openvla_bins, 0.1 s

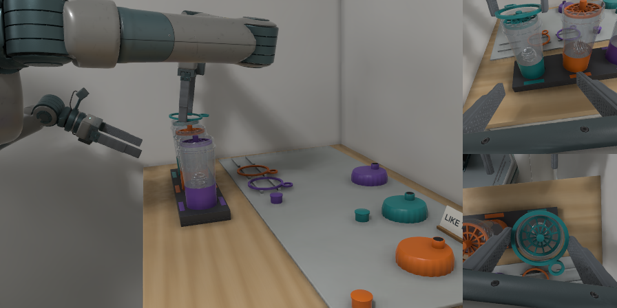R -136 -118 1301, -11 96 27, 5 -26 96, 98. L -275 -21 1275, 88 39 27, 18 25 -95, 128. Base. Camera 427, -7 -96 -26

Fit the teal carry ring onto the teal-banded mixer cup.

127 129 128 128 128 128 190 128 128 128 128 128 128 255 128 128 128
